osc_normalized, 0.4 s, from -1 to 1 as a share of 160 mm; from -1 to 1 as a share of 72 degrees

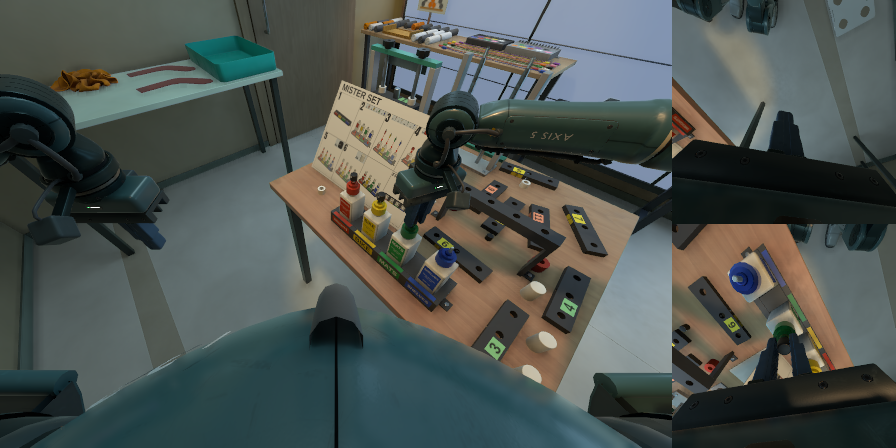R 427 -165 182, 0 -1 -100, -35 94 -1, 17. L 333 303 232, 1 0 -100, 0 100 0, 0. Base. Head 0 50. Camera 106 0 547, 64 0 -77, 0 -100 0

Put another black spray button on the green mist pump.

[0.000, 0.000, 0.000, 0.000, 0.000, 0.000, 0.46, 0.000, 0.000, 0.000, 0.000, 0.000, 0.000, 1.00, 0.000, 0.000, 0.000, 0.000, 0.000]
